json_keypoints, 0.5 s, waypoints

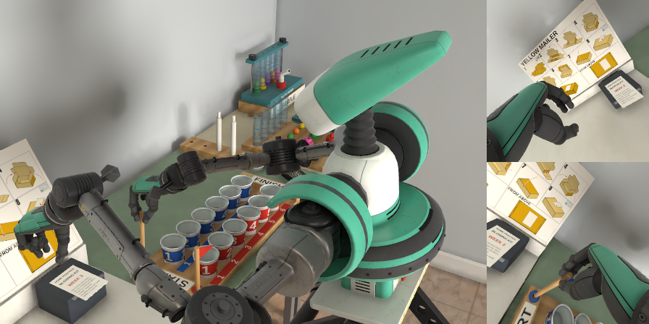R 530 124 200, 19 2 -98, 98 -1 19, 4, tips 16 36 125, 24 54 126, 6 55 126, -10 41 61, -22 40 55. L 491 435 311, 5 0 -100, -100 -1 -5, 28, tips 15 -25 124, 24 -68 125, 6 -69 125, -10 -40 66, -21 -39 59. Base. Camera -249 1000 998, 43 -76 -49, -86 -50 2
{"right": {"points": [507.2, 121.6, 317.7, 518.9, 123.9, 197.7, 542.1, 123.6, 202.3], "thumb": [15.7, 35.9, 124.6], "index": [24.5, 54.4, 125.6], "middle": [6.0, 54.9, 125.8], "ring": [-9.6, 41.4, 61.1], "little": [-21.5, 40.4, 54.8]}, "left": {"points": [484.6, 434.2, 430.9, 466.9, 434.3, 309.8, 515.0, 435.0, 312.4], "thumb": [14.9, -25.2, 124.4], "index": [23.7, -68.2, 125.2], "middle": [6.0, -68.5, 125.4], "ring": [-9.8, -40.2, 65.9], "little": [-21.4, -39.2, 59.2]}, "base": [0.0, 0.0, 0.000]}

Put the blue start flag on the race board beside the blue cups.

{"right": {"points": [507.6, 121.7, 311.4, 520.9, 124.1, 191.7, 540.5, 123.8, 195.6], "thumb": [16.0, 41.9, 122.9], "index": [23.2, 51.8, 125.0], "middle": [6.5, 51.2, 124.3], "ring": [-9.6, 41.5, 61.1], "little": [-21.4, 40.5, 54.7]}, "left": {"points": [484.8, 434.3, 430.7, 467.2, 434.4, 309.6, 515.2, 435.0, 312.2], "thumb": [15.0, -25.1, 124.4], "middle": [5.9, -68.6, 125.4], "ring": [-9.8, -40.5, 65.2], "little": [-21.6, -39.7, 58.4]}, "base": [0.0, -0.2, 0.000]}
